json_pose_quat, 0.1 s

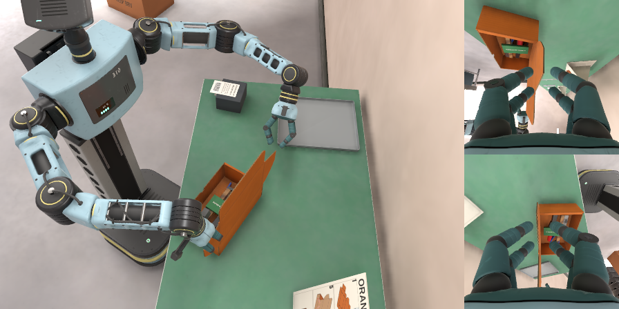R 600 -189 265, -2 21 -98, -100 1 2, 24, tips 19 -20 131, 19 20 131, -19 21 131, -19 -20 131. L 601 222 240, 17 -68 -71, 97 25 -1, 25, tips 19 21 132, 19 -20 131, -19 -20 131, -19 20 131. Base. Camera 881 -466 1220, -32 47 -82, 84 55 0
{"right": {"position": [0.600, -0.189, 0.265], "rotation": [0.068, -0.700, 0.707, 0.080], "gripper": 0.024, "thumb": [0.019, -0.020, 0.131], "index": [0.019, 0.020, 0.131], "middle": [-0.019, 0.021, 0.131], "ring": [-0.019, -0.020, 0.131]}, "left": {"position": [0.601, 0.222, 0.240], "rotation": [0.296, 0.564, 0.733, -0.238], "gripper": 0.025, "thumb": [0.019, 0.021, 0.132], "index": [0.019, -0.020, 0.131], "middle": [-0.019, -0.020, 0.131], "ring": [-0.019, 0.020, 0.131]}, "base": [0.000, 0.000, 0.000]}

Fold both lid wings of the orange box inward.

{"right": {"position": [0.601, -0.189, 0.264], "rotation": [0.068, -0.700, 0.706, 0.080], "gripper": 0.025, "index": [0.019, 0.021, 0.131], "ring": [-0.019, -0.021, 0.131]}, "left": {"position": [0.602, 0.221, 0.238], "rotation": [0.296, 0.563, 0.734, -0.239], "ring": [-0.019, 0.021, 0.130]}}
